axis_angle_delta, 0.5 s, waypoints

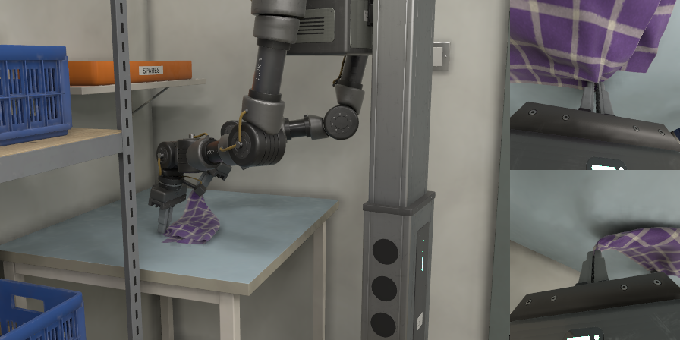R 512 -30 855, 50 23 -84, -80 49 -34, 2. L 470 192 796, 23 0 -97, -9 100 -2, 6. Base. Camera -532 1389 1236, 50 -85 -18, -86 -51 -1

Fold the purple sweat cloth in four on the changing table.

right position: 0.1 0.0 0.0; rotation: 0.56 0.43 -0.71 0.4; gripper: 0.1
left position: 0.0 0.0 0.3; rotation: -0.94 0.27 0.19 0.2; gripper: 0.0
base: 0.0 0.0 0.0
